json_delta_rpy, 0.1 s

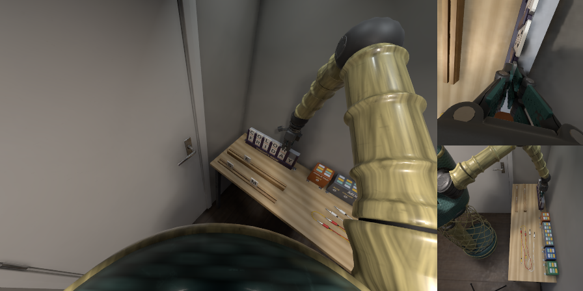R 815 -390 931, 0 0 -100, 76 -65 0, 4. Base. Head 2 48. Camera 129 2 1693, 67 2 -74, 3 -100 0

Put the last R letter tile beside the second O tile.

{"arm": {"position": {"x": -0.3, "y": -0.2, "z": -0.3}, "grip": 0.20}}
